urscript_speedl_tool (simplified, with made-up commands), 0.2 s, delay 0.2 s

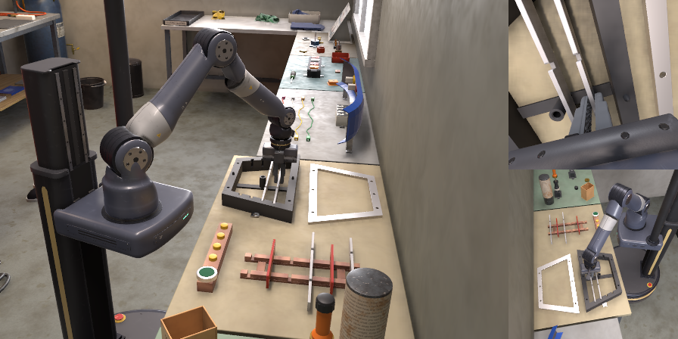R 96 756 1517, 0 100 -1, 99 0 -13, 9. Camera 1579, 1 43 90, 100 -2 0

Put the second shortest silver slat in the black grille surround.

speedl(in_tool([-0.001, 0.002, -0.016, 0.00, 0.00, 0.00]), a=5)
rq_move(219)
